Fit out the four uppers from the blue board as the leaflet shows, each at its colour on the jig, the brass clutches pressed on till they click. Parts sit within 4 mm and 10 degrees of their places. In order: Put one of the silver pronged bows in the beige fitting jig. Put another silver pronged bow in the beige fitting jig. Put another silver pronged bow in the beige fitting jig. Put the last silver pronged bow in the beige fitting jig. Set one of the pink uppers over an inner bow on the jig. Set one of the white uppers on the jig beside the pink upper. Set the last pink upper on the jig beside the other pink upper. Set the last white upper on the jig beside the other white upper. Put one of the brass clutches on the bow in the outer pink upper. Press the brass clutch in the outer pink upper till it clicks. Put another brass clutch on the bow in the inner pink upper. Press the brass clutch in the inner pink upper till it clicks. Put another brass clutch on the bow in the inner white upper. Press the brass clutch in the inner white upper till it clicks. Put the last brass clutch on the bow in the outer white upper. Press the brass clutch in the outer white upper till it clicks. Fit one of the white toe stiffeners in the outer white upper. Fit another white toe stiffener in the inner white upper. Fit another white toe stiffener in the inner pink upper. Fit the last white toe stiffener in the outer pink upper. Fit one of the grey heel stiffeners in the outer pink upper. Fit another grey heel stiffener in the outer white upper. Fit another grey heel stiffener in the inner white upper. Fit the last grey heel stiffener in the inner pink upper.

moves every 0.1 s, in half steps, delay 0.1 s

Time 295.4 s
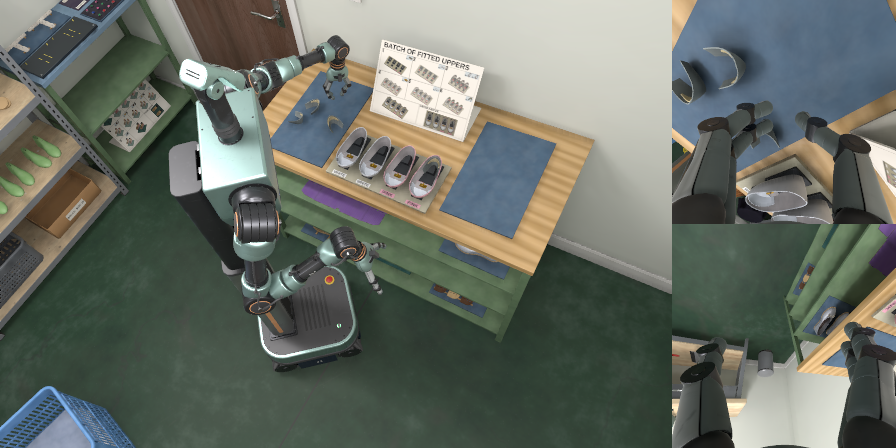C560 R482884423536593507505490599126t500425646i512574647m488574647e392860395 L441910636485599494594516530024t500521645i512480646m488480646e389834591

B502496539
B501498520
hold
hold
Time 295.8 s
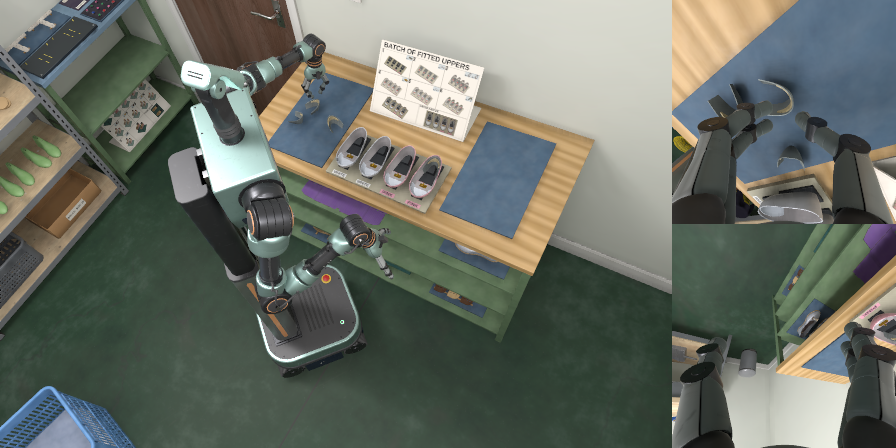C560 R487884434535593511494490599126t500425646i512574647m488574647e401861396 L422910640486599493590516541024t500521645i512480646m488480646e376834590

hold
hold
L503504496
L507514496502498499500
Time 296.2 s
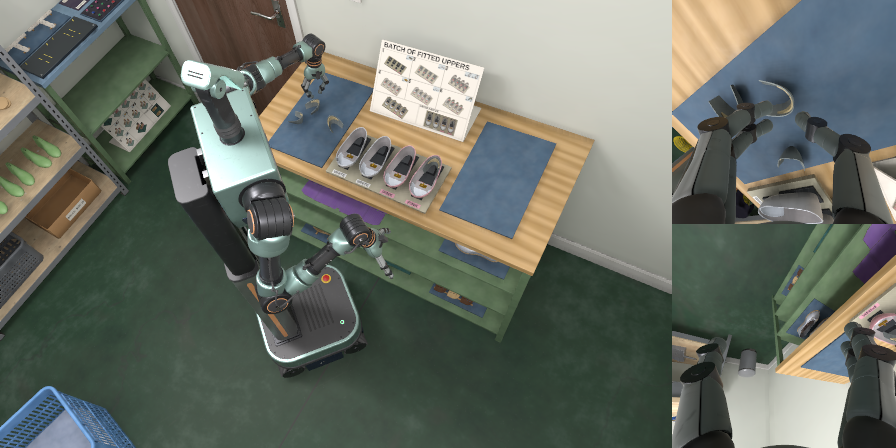C560 R487884434535593511494490599126t500425646i512574647m488574647e401860395 L423910641486599493590516541024t500521645i512480646m488480646e376834590

L507528496
L505538497503498501500
L503538496
L498530496
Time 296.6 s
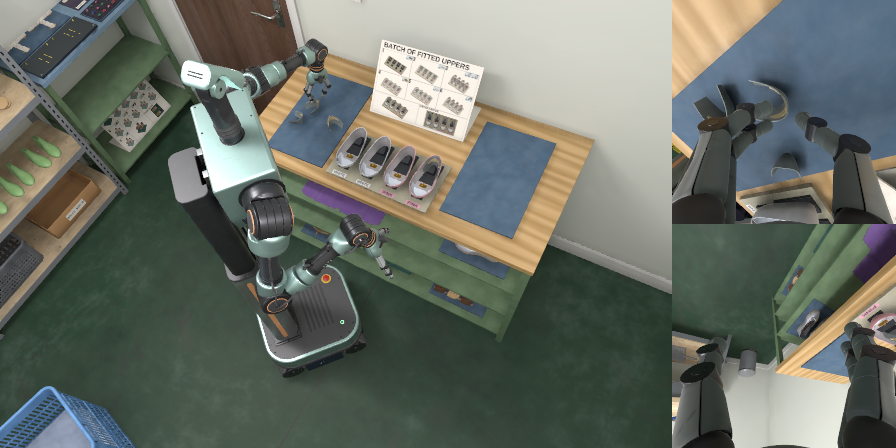C560 R487884434535593511494490599126t500425646i512574647m488574647e401860395 L424917640486599493589516542024t500521645i512480646m488480646e380837588

L494520496
L494514496
hold
hold
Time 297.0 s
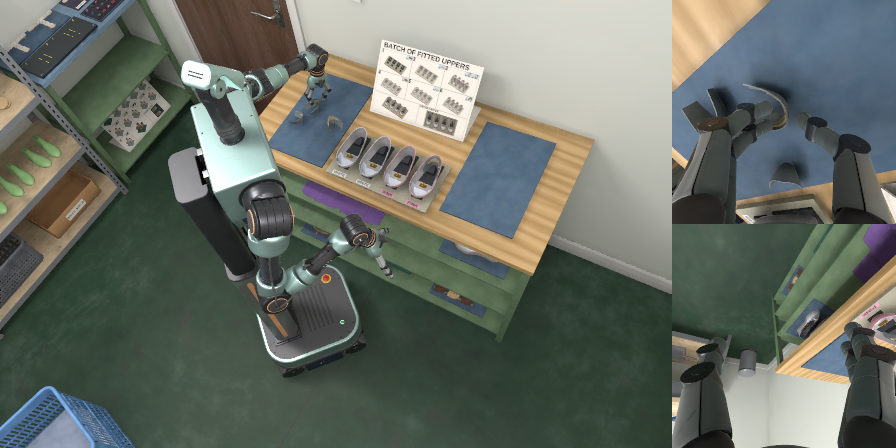C560 R487884434535593511494490599126t500425646i512574647m488574647e401860395 L424921640486599494589516542024t500521645i512480646m488480646e383838586

L499498498
Lt500496500i500504500m500505500
hold
Lt500496500i500504500
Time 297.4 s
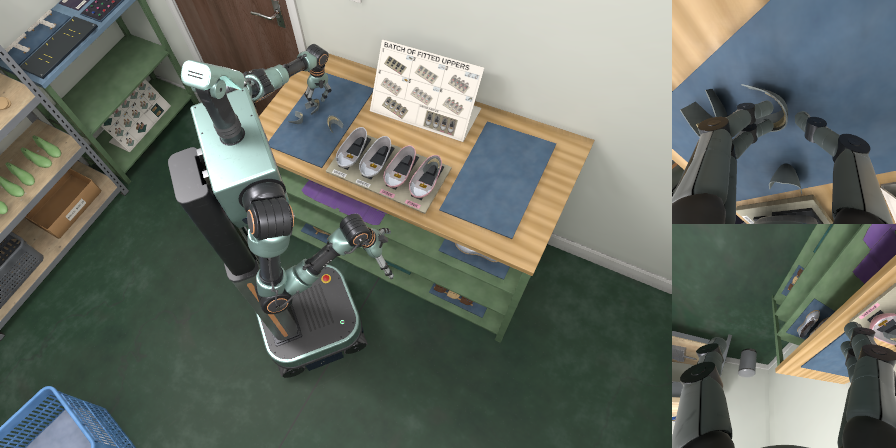C560 R487884434535593511494490599126t500425646i512574647m488574647e401860395 L424921640486599494589516542021t500520645i512481646m488482646e383838586

Lt500496500i500504500m500505500
Lt500496500i500504500m500505500
Lt500496500i500504500
Lt500496500i500504500m500505500
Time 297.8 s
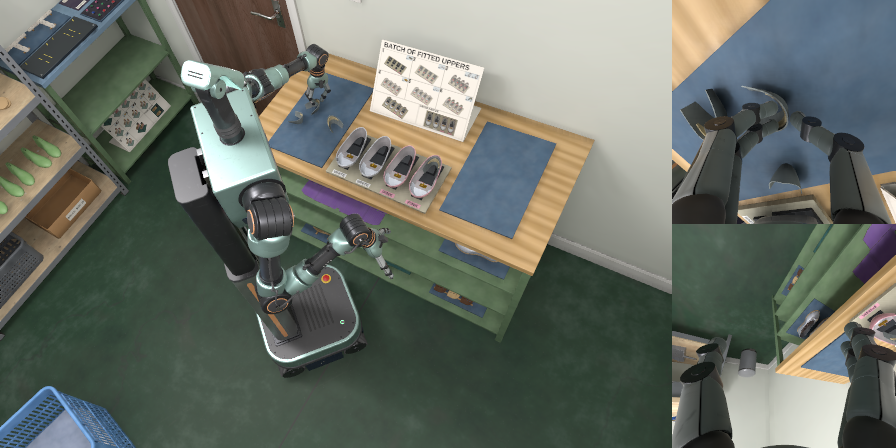C560 R487884434535593511494490599126t500425646i512574647m488574647e401860395 L424921640486599494589516542011t500515645i512486646m488487647e383838586

Lt500496500i500504500m500505500
Lt500498500i500505500m500505500
Lt500501500i500505500m500499500
Li500506500m500499500
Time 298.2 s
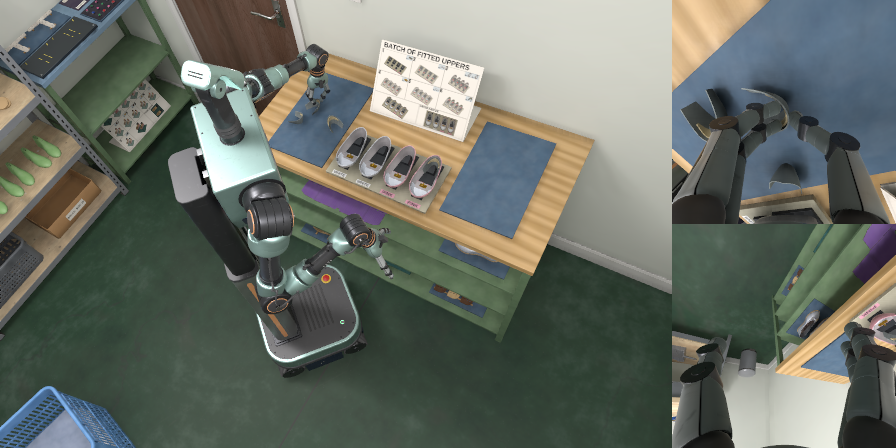C560 R487884434535593511494490599126t500425646i512574647m488574647e401860395 L424921640486599494589516542006t500513646i512489647m488491647e383838586

Li500506500
Lt500496499i500502499m500504499
Lt500491497i500503498m500508497
Lt500486495i500506496m500511496
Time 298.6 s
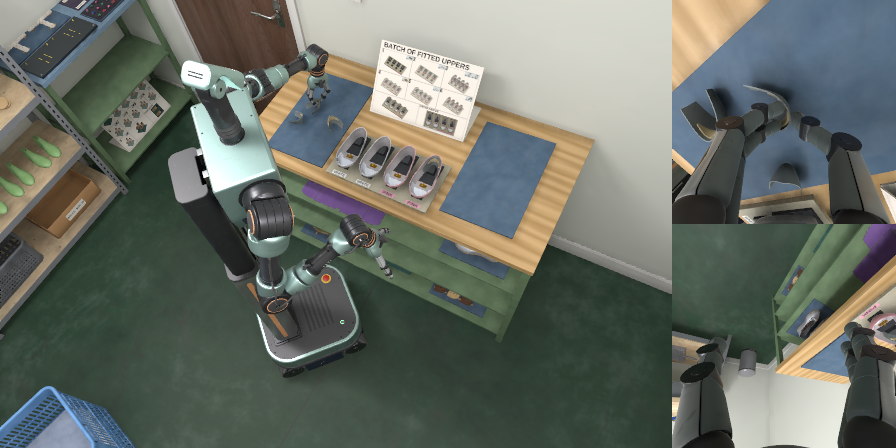C560 R487884434535593511494490599126t500425646i512574647m488574647e401860395 L424921640486599494589516542005t500514646i512492647m488490647e383838586

Lt500487494i500509495m500511495
Lt500487494i500510495
hold
Lt500488495i500510496m500511496
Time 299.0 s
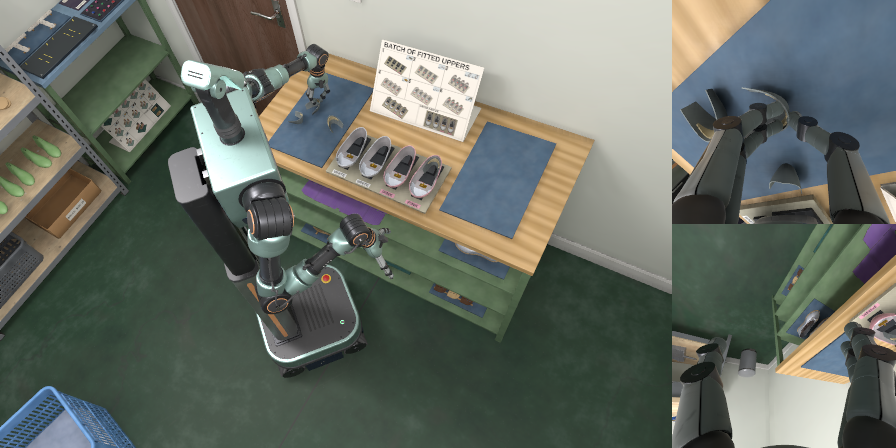C560 R487884434535593511494490599126t500425646i512574647m488574647e401860395 L424921640486599494589516542002t500511645i512492646m488492646e383838586

hold
hold
L499486498
L499472498
L500448496499508498500
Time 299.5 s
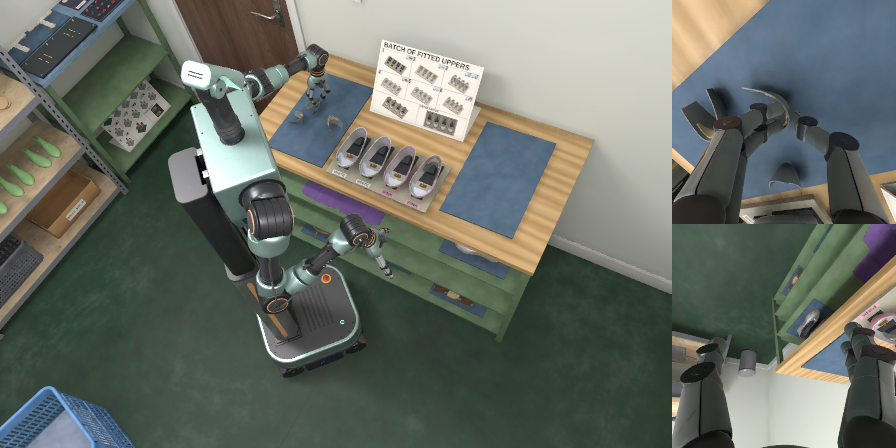C560 R487884434535593511494490599126t500425646i512574647m488574647e401860395 L424921640486599494589516542002t500512645i512492646m488492647e383838586

L502430490498520496500
L511422481496546496500
L516430474493568495500
L522444469492584493500
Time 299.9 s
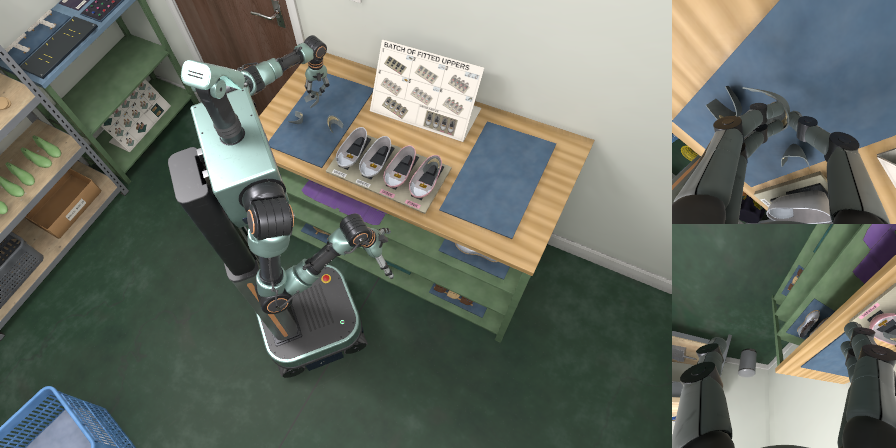C560 R487884434535593511494490599126t500425646i512574647m488574647e401860395 L425908638487599495595514526002t500512645i512492646m488492647e374834589

L524458468491592491500
L523472466492594493500
L522480467492594493500
L523488466492594493500
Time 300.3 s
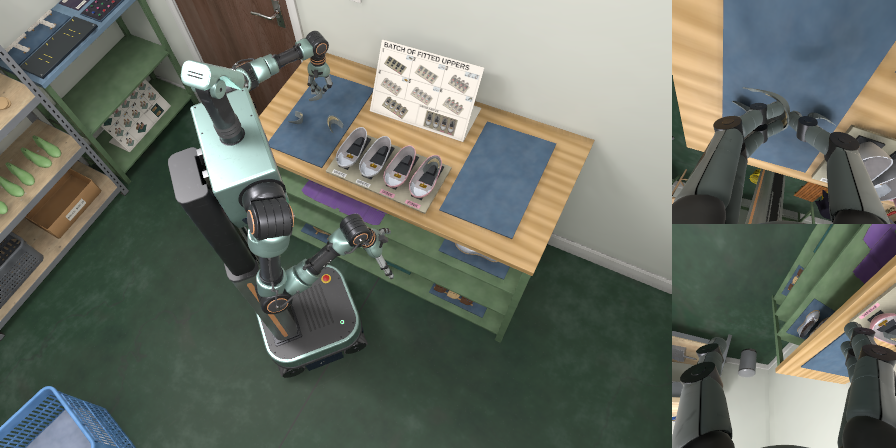C560 R487884434535593511494490599126t500425646i512574647m488574647e401861395 L430899632489599497592509463002t500512645i512492646m488492647e370832591

L525490465495596494500
L523494466496594496500
L523496466496596496500
L523498466496596496500
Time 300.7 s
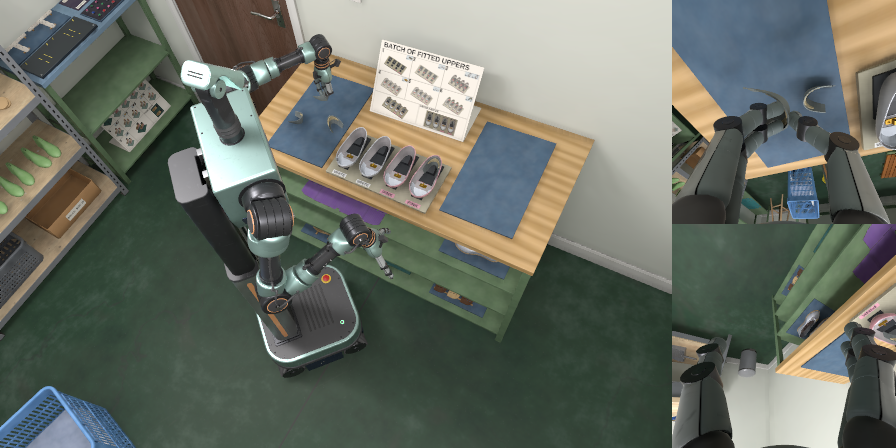C560 R487884434535593511494490599126t500425646i512574647m488574647e401860395 L435897626492600499548503412002t500512645i512492646m488492647e370834589

L523498466498596496500
L522498467498594496500
L525498465498596496500
L524498468499594498500
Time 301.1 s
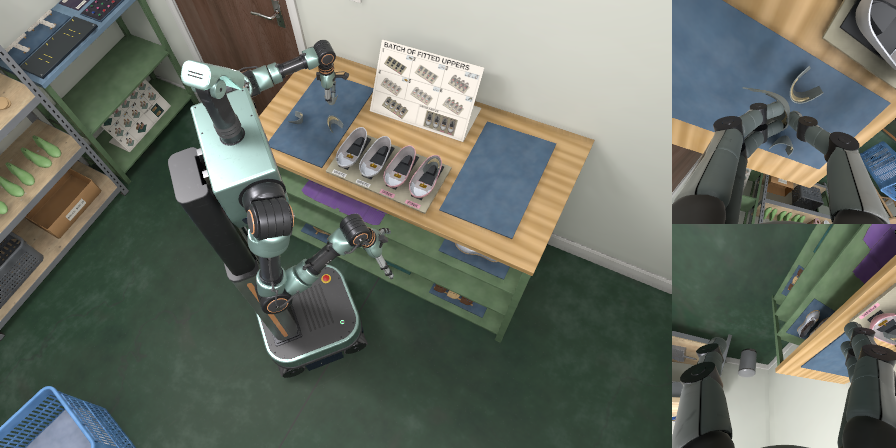C560 R487884434535593511494490599126t500425646i512574647m488574647e401860395 L441897619495600502480501402002t500512645i512492646m488492647e371838586

L523498466500596500500
L523496466500598500500
L523496466502596499500
L523498466503596501500
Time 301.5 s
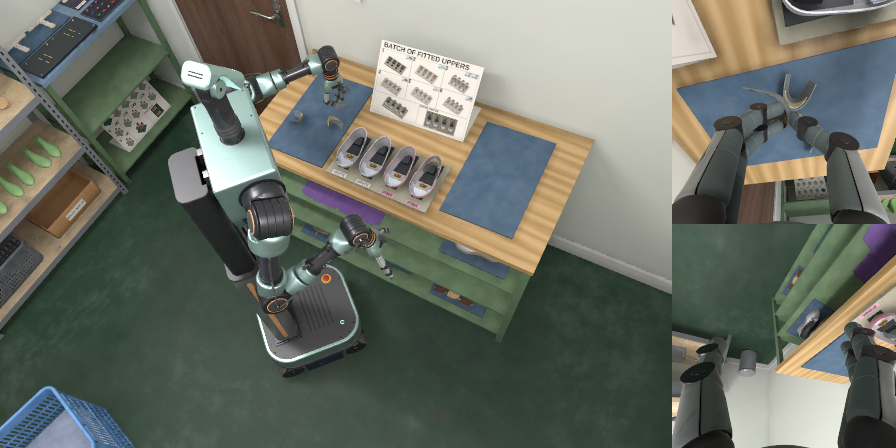C560 R487884434535593511494490599126t500425646i512574647m488574647e401860395 L446897612497600504422501437002t500512645i512492646m488492647e373842582

L523498466504596503500
L524498468504594503500
L524498468504596503500
L523498466504596503500
